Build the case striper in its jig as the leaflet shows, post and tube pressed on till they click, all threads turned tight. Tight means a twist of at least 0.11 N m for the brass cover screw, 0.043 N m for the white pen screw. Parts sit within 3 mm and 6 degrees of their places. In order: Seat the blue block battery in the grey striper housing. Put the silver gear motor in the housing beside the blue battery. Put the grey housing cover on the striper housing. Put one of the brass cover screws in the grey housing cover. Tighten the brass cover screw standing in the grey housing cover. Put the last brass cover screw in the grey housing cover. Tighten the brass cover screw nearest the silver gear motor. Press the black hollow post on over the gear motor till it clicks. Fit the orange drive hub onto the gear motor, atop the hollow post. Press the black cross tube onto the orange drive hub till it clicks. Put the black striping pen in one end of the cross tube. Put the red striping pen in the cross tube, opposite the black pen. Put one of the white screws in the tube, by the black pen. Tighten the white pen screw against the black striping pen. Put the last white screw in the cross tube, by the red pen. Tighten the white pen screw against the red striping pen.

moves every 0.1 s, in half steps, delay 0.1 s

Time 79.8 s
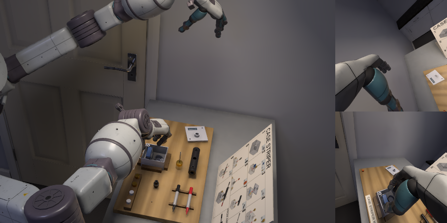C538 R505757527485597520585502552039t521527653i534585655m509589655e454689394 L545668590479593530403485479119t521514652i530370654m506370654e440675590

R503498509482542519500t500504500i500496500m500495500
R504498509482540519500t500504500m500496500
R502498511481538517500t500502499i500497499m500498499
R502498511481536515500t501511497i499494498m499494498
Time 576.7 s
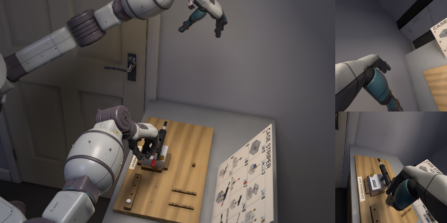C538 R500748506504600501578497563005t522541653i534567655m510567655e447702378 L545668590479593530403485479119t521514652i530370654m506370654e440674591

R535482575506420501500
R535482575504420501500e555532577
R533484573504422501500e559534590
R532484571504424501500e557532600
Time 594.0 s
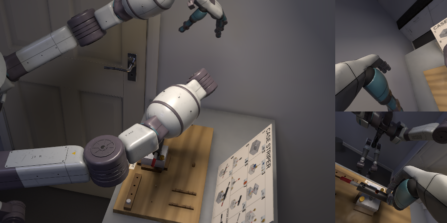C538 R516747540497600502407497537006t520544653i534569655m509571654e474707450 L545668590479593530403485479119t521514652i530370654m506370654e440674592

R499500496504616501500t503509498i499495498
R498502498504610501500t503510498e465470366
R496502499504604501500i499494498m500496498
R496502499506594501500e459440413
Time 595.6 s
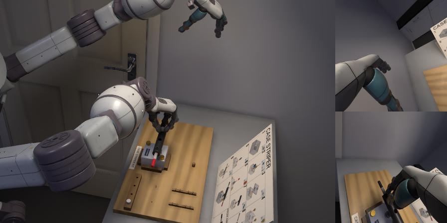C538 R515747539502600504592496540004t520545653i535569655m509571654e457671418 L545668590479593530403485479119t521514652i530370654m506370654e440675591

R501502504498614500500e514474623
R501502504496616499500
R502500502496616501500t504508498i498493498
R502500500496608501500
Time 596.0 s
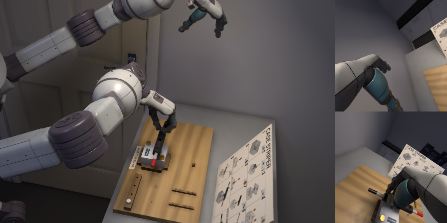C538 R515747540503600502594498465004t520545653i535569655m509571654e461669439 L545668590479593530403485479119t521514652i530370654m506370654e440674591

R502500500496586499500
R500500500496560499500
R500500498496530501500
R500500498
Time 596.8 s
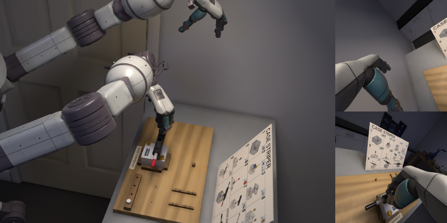C538 R515747540501600499553498415004t521545653i534569655m509570654e463672459 L545668590479593530403485479119t521514652i530370654m506370654e440674591

R498500500500482498500t500499500i500501500m500501500
R498496500500464500500e494486466
R500494498500442500500t500499500i500501500m500501500
R498496498500414500500i500501500m500502500
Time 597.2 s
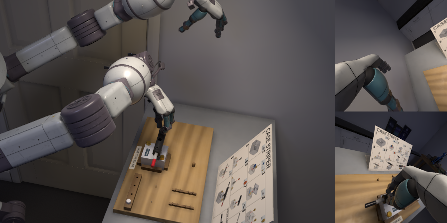C538 R515747540502600499563498422007t521543654i535570656m509571654e463671455 L545668590479593530403485479119t521514652i530370654m506370654e440675591

R499500496500396500500t500496500i500504500m500505500e507532373
R499500496502388498500t500495500i499507499m500508500
R501502496502388498500t501497499m500506500
R500500498502392498500t501499500i499503500m500501501e492548377
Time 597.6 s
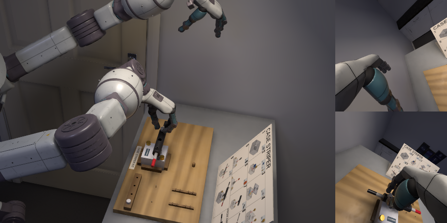C538 R515747540503600500598497479015t521540654i534575655m509577654e463675434 L545668590479593530403485479119t521514652i530370654m506370654e440675591

R500500498502398500500
R500498498502408500500i500499500m500498500e493550417
R502500498504418501500
R502498498504424501500
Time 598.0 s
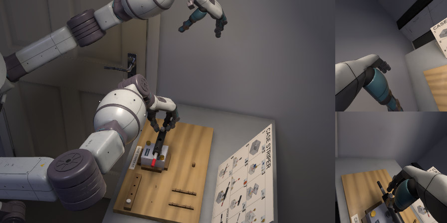C538 R515747539503600501587497548019t521539654i534578655m509578655e462685414 L545668590479593530403485479119t521514652i530370654m506370654e440675591

R502500498504426501500e506556469
R504500499502426500500
R504502501502426502500
R502502500502426502500e522566514
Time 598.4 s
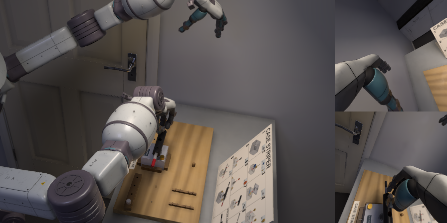C538 R515746539503600504551496586018t521539654i534577655m509577654e463695407 L545668590479593530403485479119t521514652i530370654m506370654e440675591

R504502501502424502500
R504500501500422500500
R504500501500416502500e531550567
R502500502500406502500
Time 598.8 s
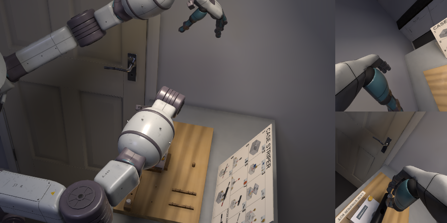C538 R516747539501600505500495600018t521539654i534577655m509577654e468709412 L545668590479593530403485479119t521514652i530370654m506370654e440675591

R501500504498398502500e532526614
R501500506498390500500
R501498506498386500500e522490648
R499500504496386501500e510478648
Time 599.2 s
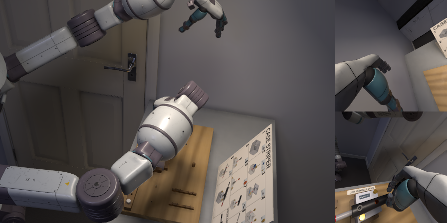C538 R516746539499600505435495576018t521539654i534577655m509577654e474715432 L545668590479593530403485479119t521514652i530370654m506370654e440674591

R499498504496402501500
R497498506496424499500e496474599
R498498502496450499500e493454564
R498496500496474499500
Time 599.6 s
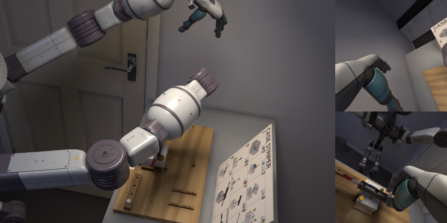C538 R516747540496600504402496518018t521539654i534577655m509577654e475712457 L545668590479593530403485479119t521514652i530370654m506370654e440675591

hold
hold
hold
hold
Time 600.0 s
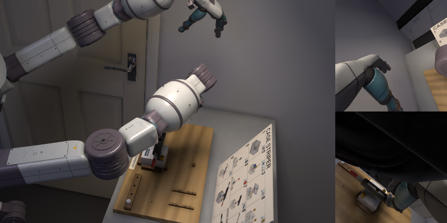C538 R516747540496600502400496507018t521539654i534577655m509577654e474707461 L545668590479593530403485479119t521514652i530370654m506370654e440675591

R500502500t500502500i500498500
R500504500t500505500i500494500m500496500
R500506500t500506500i500494500m500495500
Rt500506499i500494499m500495500
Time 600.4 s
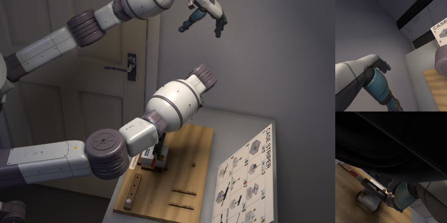C538 R516747540496600502400496507014t522541654i534575655m509576654e474707461 L545668590479593530403485479119t521514652i530370654m506370654e440675591

Rt500500499i500494499m500495500
R500500500500504500500i500499500m500495500
R500502500500522500500m500495500e502496478
R500502498500548500500t500505499i499499499m500500499
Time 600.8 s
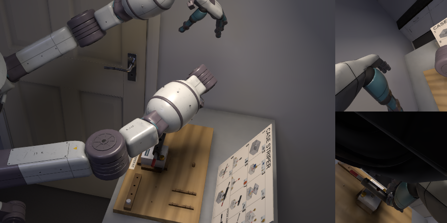C538 R516747540496600502400496508008t521542653i534569655m509570655e474707460 L545668590479593530403485479119t521514652i530370654m506370654e440675591

R501502496500578500500t501509499i499496499m500500499e499498402
R499502496502602500500t501511497i499494498m500499498
R499500496504614501500e486492351
R497500495506616503500i499494498m500496498
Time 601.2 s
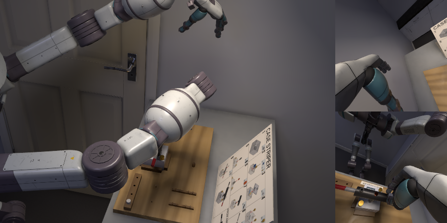C538 R516748540498600502416497554005t521544653i534570655m509570654e474707444 L545668590479593530403485479119t521514652i530370654m506370654e440675591

R496500497504610501500t502509498e465468366 Le500500498
R496500499504604501500i498494498e458450385
R496500499504594501500
R496500499504584499500e459432436
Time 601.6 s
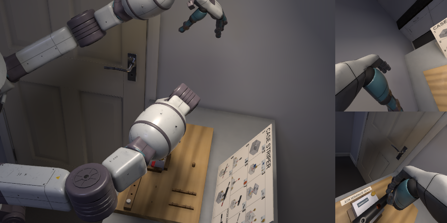C538 R516748539499600503478497598005t520544653i534569655m509570654e468700419 L545668590479593530403485479119t521514652i530370654m506370654e440675591

R496500499504578499500
R496500501504572499500e460406485
R498500502502566498500
R498500502500564498500
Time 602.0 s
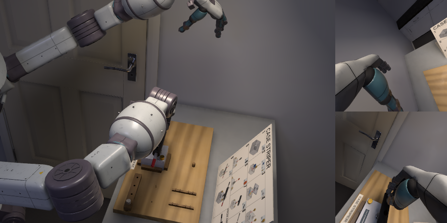C538 R516748539500600504534496594005t520545653i534569655m509570654e460684410 L545668590479593530403485479119t521514652i530370654m506370654e440675591

R498500500500564500500
R498500500500564500500e481448525
R498500502500564498500e500488520
R498500502500566498500e516516521
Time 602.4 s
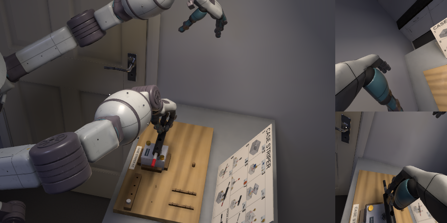C538 R515747539501600504571496570005t520545653i534570655m509570654e454668415 L545668590479593530403485479119t521514652i530370654m506370654e440675591

R500500502500574500500e528530534
R500500502498592500500e534528559
R499502504498606500500t503508498m499496499
R499502506498614500500e514476623
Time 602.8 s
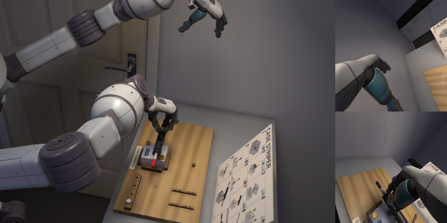C538 R515748539502600503597497524005t521545653i534570655m509570654e459673421 L545668590479593530403485479119t521514652i530370654m506370654e440674591

R501500504496616499500
R502498502496616499500e505482639
R502498502496608499500
R500498502496588499500e502502600
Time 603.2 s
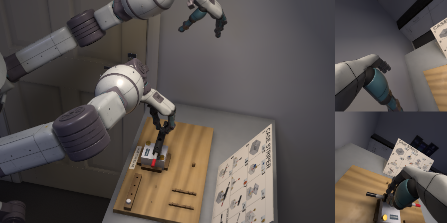C538 R515748540502600501585499447005t521544653i534570655m508569654e461670445 L545668590479593530403485479119t521514652i530370654m506370654e440675591

R500498500496560501500
R500498500498530502500
R500498500498510500500
Rt502508498m500498499
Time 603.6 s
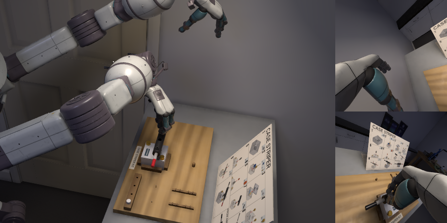C538 R515748540501600499553499415005t521544653i534570655m508569654e462671459 L545668590479593530403485479119t521514652i530370654m506370654e440675591

Rt502506498i499494498m500499499
hold
hold
R500498498
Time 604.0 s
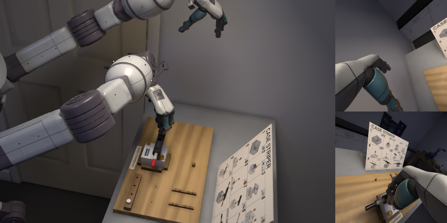C538 R515748540502600499552498415005t521544653i534570655m508570654e462671460 L545668590479593530403485479119t521514652i530370654m506370654e440675591

hold
hold
hold
R498498500500494500500t501504499i499497499m500499500
R498498500500486498500t500501500i500499500m500499500
